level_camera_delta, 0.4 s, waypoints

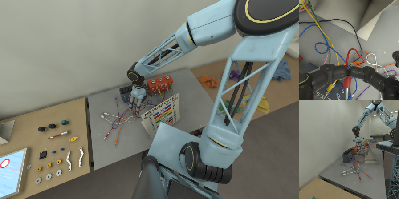R -60 681 336, 4 99 -16, -55 -11 -83, 0, tips 0 -14 158, 30 96 176, 0 9 160, -30 97 175. Camera 866, 0 89 46, 100 0 0

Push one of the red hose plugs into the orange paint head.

R590524574494558499500t500505497i500500500m500491495r500498501
